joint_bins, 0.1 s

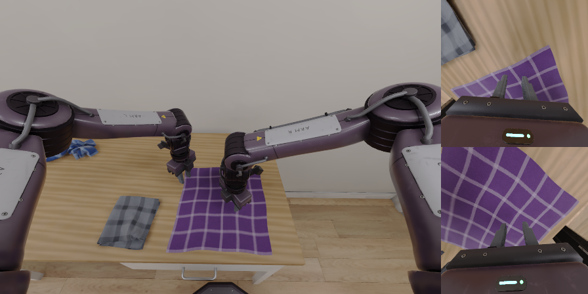R joints 102 17 -119 105 -63 5 52, 415 -47 906, 0 0 -100, -82 -57 0, 34. L joints 101 19 -127 78 -63 20 26, 537 149 893, -8 2 -100, 84 -54 -8, 31. Torso joints 765. Base. Head 0 45. Camera 138 0 1478, 70 0 -71, 0 -100 0

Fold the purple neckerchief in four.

130 129 122 120 132 133 107 76 126 126 129 121 128 128 110 71 128 128 128 128 128 128
